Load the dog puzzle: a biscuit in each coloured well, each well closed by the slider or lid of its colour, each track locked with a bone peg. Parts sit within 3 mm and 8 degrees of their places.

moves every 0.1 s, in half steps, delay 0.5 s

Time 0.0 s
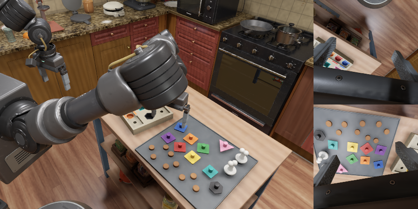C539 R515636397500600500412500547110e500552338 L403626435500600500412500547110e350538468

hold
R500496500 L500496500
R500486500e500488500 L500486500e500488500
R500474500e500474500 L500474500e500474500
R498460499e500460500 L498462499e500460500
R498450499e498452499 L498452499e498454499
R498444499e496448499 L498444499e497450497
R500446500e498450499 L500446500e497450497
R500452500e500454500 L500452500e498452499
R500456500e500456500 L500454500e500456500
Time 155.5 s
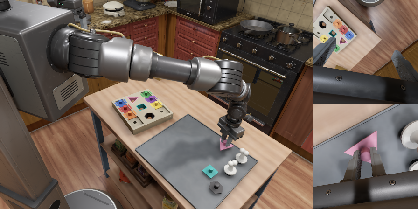C539 R585692422500600500550500413019e553581386 L420585465500600500408500539110e365496494

R403500569499484502500
R402500571500484500500
R403500569500484500500
R403500569499484502500
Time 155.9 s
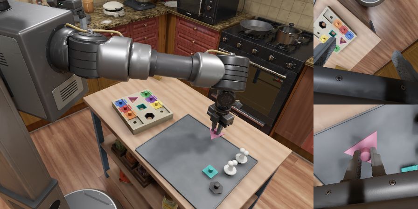C539 R569683433501600500559500419019e553577387 L419585465500600500408500539110e365497493

R400500571499484502500
R400500571500484500500
R402500571500484500500e471508587
R405500570500482500500
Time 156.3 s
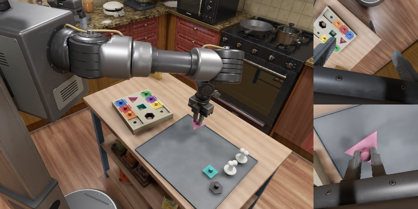C539 R550683447501600500568500426019e552579399 L420585465500600500408500539110e365497493

R405498570500482500500
R403498569500484500500
R403500569500484500500
R402500571502484501500
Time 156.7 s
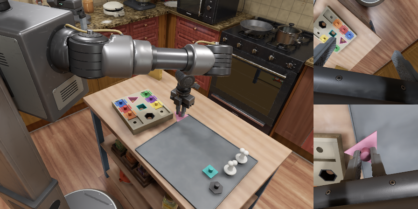C539 R530683461500600500575500434019e547581415 L419585465500600500408500539110e365497493

R403500569502484501500
R400500571500484500500e427502586
R403502569500484500500
R405502570500484500500
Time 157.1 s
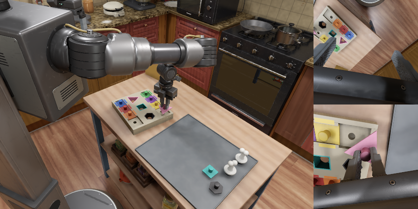C539 R510683474500600500583500444019e537584433 L419585465500600500408500539110e365496493

R413510562500482500500
R426514553500484500500
R449520536502486501500
R470522521502488501500
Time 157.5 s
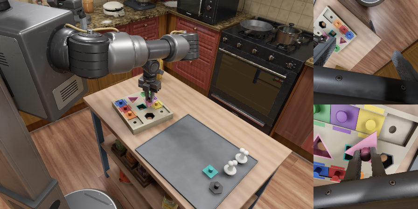C539 R491683488500600500588500453019e523585450 L420585465500600500408500539110e365496493

R487516509
hold
hold
hold
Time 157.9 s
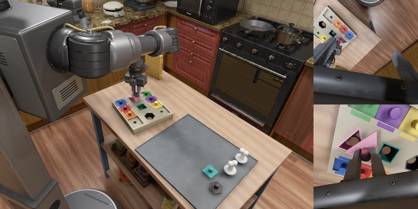C539 R474685500500600499593500464019e508588460 L419585465500600500408500539110e365496494

hold
R500502500
R500506500
R501508498
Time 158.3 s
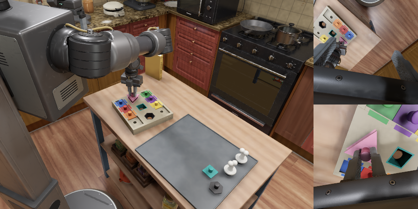C539 R471688502500600500595500468019e506589461 L419585465500600500408500539110e365496494

R501508498
R500508500
R500510500
R500510500
R500508500
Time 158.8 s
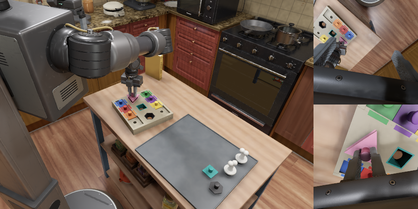C539 R471689502500600500595500468019e506590461 L419585465500600500408500539110e365496494

R500506500
hold
hold
R500500500500500500513
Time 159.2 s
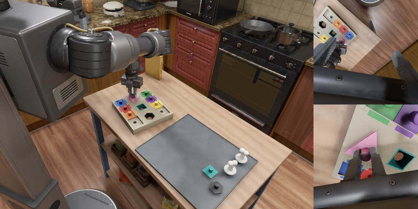C539 R471691502500600500595500468019e505591461 L419585465500600500408500539110e365496494

hold
hold
hold
hold
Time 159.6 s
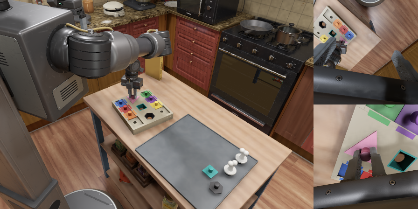C539 R472692502500600500595500468019e505592461 L419585465500600500408500539110e365496494

R500498500
R500494500
R500478500
R503462495
R525460469500504500500
R546472438500506500500
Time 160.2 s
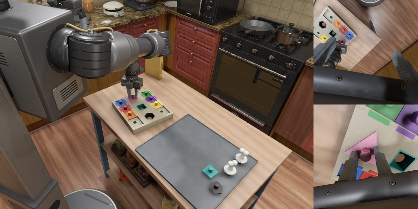C539 R472692502500600500595500468032e505592461 L419585465500600500408500539110e365496494

R563486417500510500500
R570494409500510500500
R572500407498510499500
R570500409498510499500e574488422
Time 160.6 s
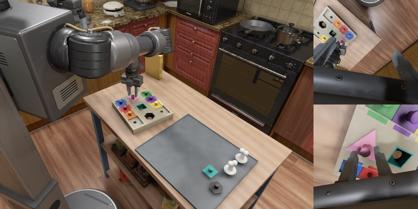C539 R473686500500600500594500467032e509588460 L419585465500600500408500539110e365496494

R570500409498510499500
R568498408500510500500
R568500406500510500500
R570500407499510502500
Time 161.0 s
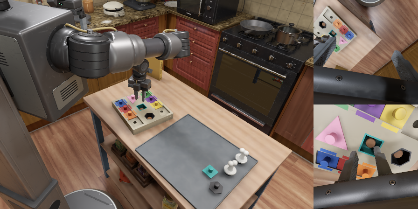C539 R487684483500600501592500461032e526587446 L420585465500600500408500539110e365496494

R572502407499510502500
R572500407500510500500
R570500407498510499500
R568500408498510499500e530480394
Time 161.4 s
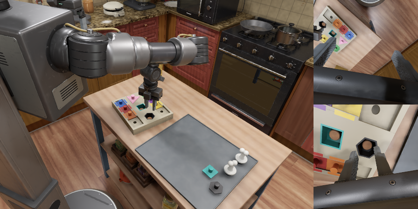C539 R501684465500600500589500454032e540585429 L419585465500600500408500539110e365496494

R568500408500510500500e522478392
R570500409500510500500e517476389
R570500407500510500500
R572500407500510500500
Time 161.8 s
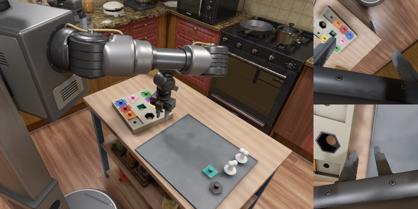C539 R516684446500600500586500448032e549583406 L420585465500600500408500539110e365496494

R570498409500510500500
R570498407500510500500
R570498409500510500500
R570500409500510500500
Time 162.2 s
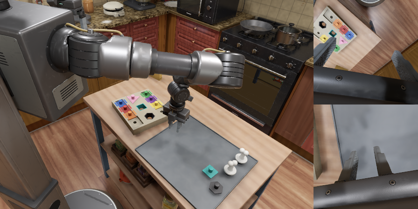C539 R530684428500600500582500442032e553578384 L419585465500600500408500539110e365496494

R570500409500510500500
R570500409501510498500
R563504417501510498500
R551510433500510500500
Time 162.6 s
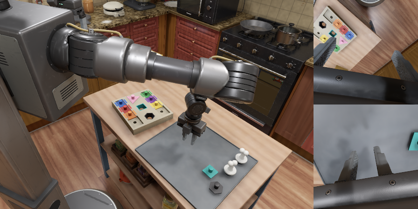C539 R544684410500600500578500437032e552574364 L419585465500600500408500539110e365496494

R532522459498508499500
R515526481498508499500
R503520497
R500508500
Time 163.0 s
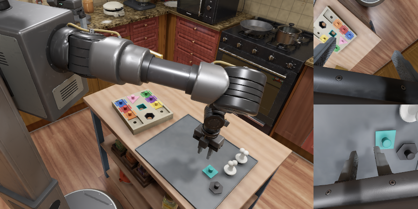C539 R558684392500600500573500432032e549570351 L419585465500600500408500539110e365496494

hold
hold
hold
hold
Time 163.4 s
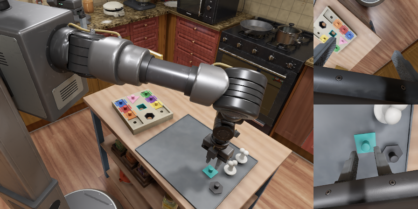C539 R562689387500600500569500428032e549570351 L419585465500600500408500539110e365496494

R500520500
R500538500
R500544500
R499534502
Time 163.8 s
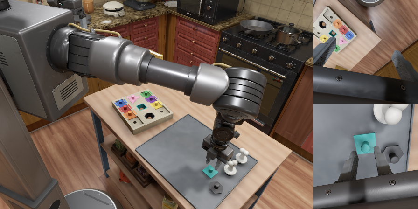C539 R562689386500600500569500428032e549570351 L419585465500600500408500539110e365496494

R500518500
R500506500
hold
hold
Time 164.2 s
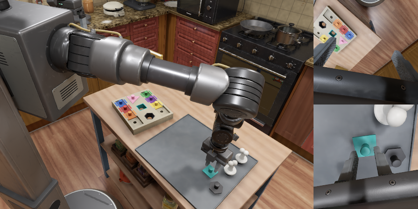C539 R562695387500600500569500428032e550573355 L419585465500600500408500539110e365496494

hold
R500500500500500500468
hold
hold
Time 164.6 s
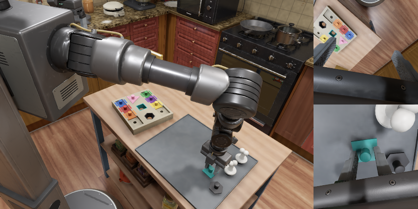C539 R563697387500600500569500428032e550574356 L419585465500600500408500539110e365496494

hold
hold
hold
hold
hold
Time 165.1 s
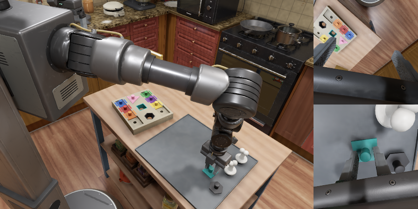C539 R563697387500600500569500428020e550574356 L419585465500600500408500539110e365496494

R495482505
R491462512
R475450533
R456450557500502500500
R440462577
R433476588500504500500
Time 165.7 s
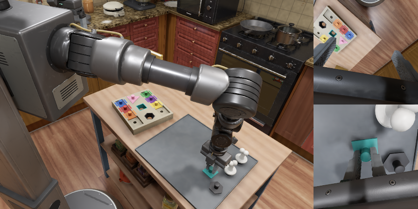C539 R562696387500600500569500428019e550574356 L420585465500600500408500539110e365496494

R432490592e517514567
R430496593
R430498593500502500500
R428500591
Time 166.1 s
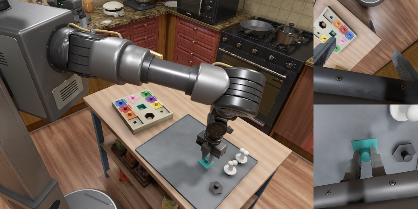C539 R555687396500600500569500427019e550572355 L419585465500600500408500539110e365496494

R428500591500504500500
R428500591
R430500591e494520610
R430500593500502500500e489516611
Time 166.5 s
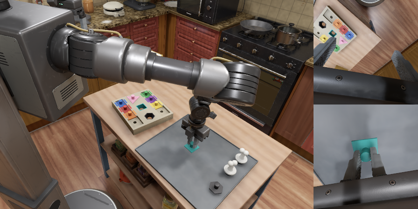C539 R540685415500600500567500426019e553575370 L420585465500600500408500539110e365496494

R430500593e480518613
R430500591500504500500e473518611
R428500591e467514609
R428498591
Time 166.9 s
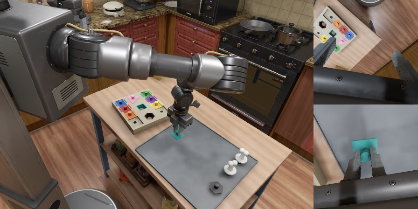C539 R526685432500600500566500425019e553580390 L419585465500600500408500539110e365496494

R430500591500502500500
R430500591500504500500
R431500589
R429502589502502501500
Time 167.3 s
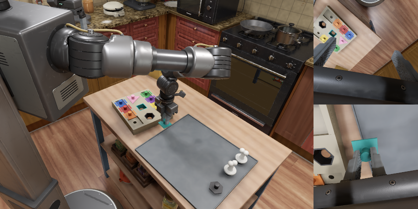C539 R512686451500600500564500423019e547584413 L419585465500600500408500539110e365496493

R437504581502502501500
R444506570500504500500
R461508552
R475512533
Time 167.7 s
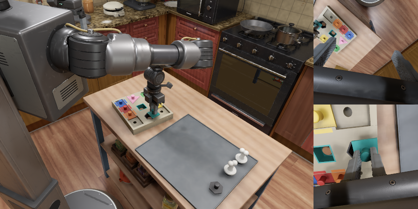C539 R498686469500600500563500422019e536587433 L419585465500600500408500539110e365496494

R488510515
hold
hold
hold
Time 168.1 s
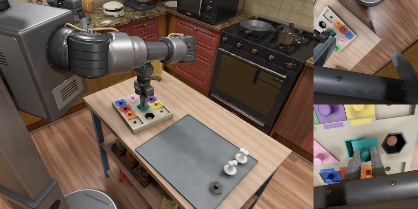C539 R486687483500600500561500421019e525589446 L419585465500600500408500539110e365496494

hold
hold
R500504500
R500508500
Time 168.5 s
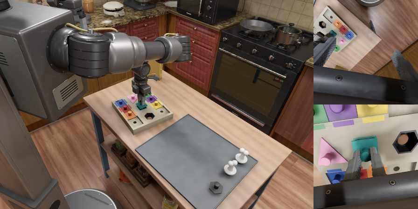C539 R485688485500600500561500421019e523590448 L419585465500600500408500539110e365496494

R501510498
R500510500
R498508499
R498508499e497500503
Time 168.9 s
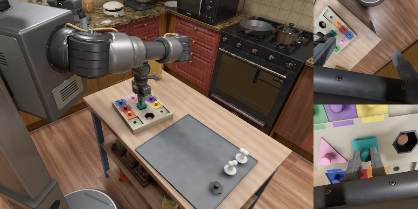C539 R485688485500600500561500421019e523590448 L419585465500600500408500539110e365496494

R500508500e498502501
R500506500e498502501
hold
hold
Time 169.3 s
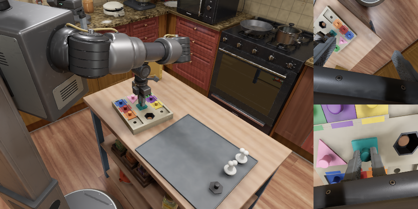C539 R485690485500600500561500421019e522592448 L419585465500600500408500539110e365496494

R500502500500502500513
hold
hold
hold
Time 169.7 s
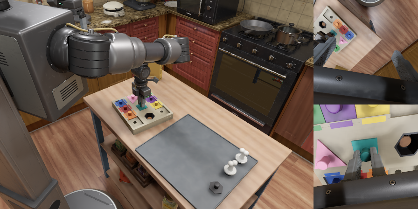C539 R485692485500600500561500421019e522592448 L419585465500600500408500539110e365496494

hold
R500496500
R500492500
R502476499
R506462491
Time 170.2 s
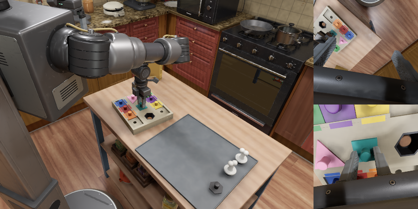C539 R485692485500600500561500421032e522592448 L419585465500600500408500539110e365496494

R524460463
R543472433
R560486408500498500500
R565496402e567486412
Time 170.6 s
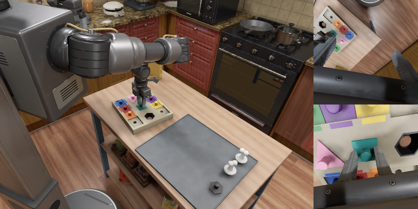C539 R485691485500600500561500421032e523591448 L419585465500600500408500539110e365496494

R568500398e565486403
R566500400e558486399
R564500399
R566500400
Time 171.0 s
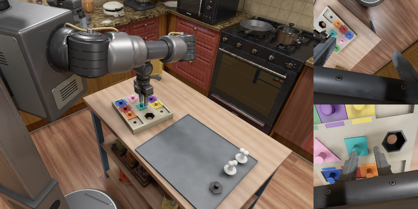C539 R491684476500600500561500421032e533587438 L419585466500600500408500539110e365496494

R566500400
R568500398
R566500398
R566500400
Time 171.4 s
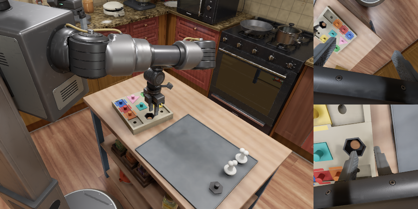C539 R505684456500600500561500421032e545584418 L420585465500600500408500539110e365496494

R566498400
R566498400500498500500
R566500400
R566500400
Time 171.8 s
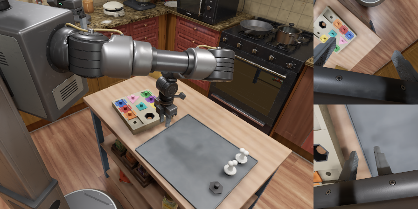C539 R518684436500600500561500421032e552581394 L419585465500600500408500539110e365496494

R566500400
R566500400
R568500400
R566500400
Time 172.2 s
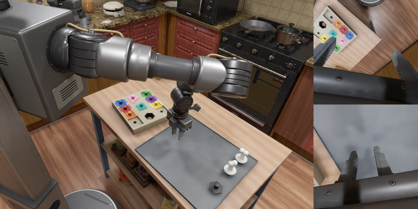C539 R532684416500600500562500422032e553576369 L419585465500600500408500539110e365496494

R566498400e473476437
R565500402e475480446
R559504410e480488458 Le499500498
R549510424
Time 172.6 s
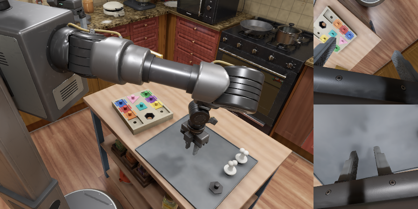C539 R545684396500600500562500422032e549570351 L419585465500600500408500539110e365496494

R533520453500498500500
R517528476
R503520495
hold
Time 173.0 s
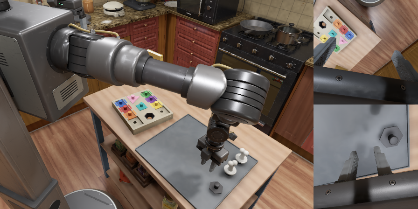C539 R559684377500600500562500422032e544566340 L419585465500600500408500539110e364497493

hold
hold
R500500500
hold
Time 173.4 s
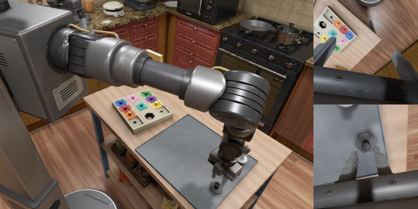C539 R565688368500600500563500422032e545567341 L419585465500600500408500539110e364496493

R499510502
R500528500
R500540500
R498540501
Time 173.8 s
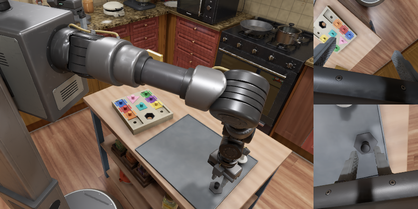C539 R565689368500600500563500422032e545567341 L419585465500600500408500539110e364496493

R498528499
hold
hold
hold
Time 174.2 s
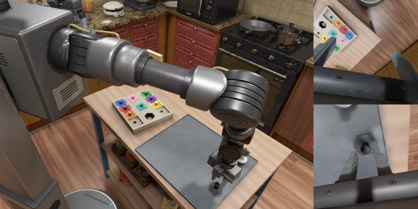C539 R565692368500600500563500422032e546569344 L419585465500600500408500539110e364496493

hold
hold
R499500502500500500468
hold
